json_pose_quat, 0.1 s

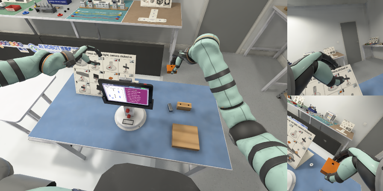R 574 -43 334, -2 34 -94, 100 5 -1, 40, tips 13 13 105, 18 65 106, 3 67 105. L 551 298 362, 35 -61 -71, -91 -6 -40, 32, tips 12 -17 104, 17 -61 105, 4 -61 105. Base. Camera 88 13 731, 61 10 -79, 16 -99 0
{"right": {"position": [0.574, -0.043, 0.334], "rotation": [0.128, -0.679, -0.713, -0.118], "gripper": 0.040, "thumb": [0.013, 0.013, 0.105], "index": [0.018, 0.065, 0.106], "middle": [0.003, 0.067, 0.105]}, "left": {"position": [0.551, 0.298, 0.362], "rotation": [0.085, 0.627, -0.679, 0.373], "gripper": 0.032, "thumb": [0.012, -0.017, 0.104], "index": [0.017, -0.061, 0.105], "middle": [0.004, -0.061, 0.105]}, "base": [0.000, 0.000, 0.000]}

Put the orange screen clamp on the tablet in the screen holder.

{"right": {"position": [0.554, 0.002, 0.344], "rotation": [0.127, -0.681, -0.712, -0.117], "gripper": 0.026, "thumb": [0.015, 0.030, 0.102], "index": [0.017, 0.049, 0.103], "middle": [0.003, 0.065, 0.104]}, "left": {"position": [0.551, 0.298, 0.363], "index": [0.017, -0.062, 0.104]}}
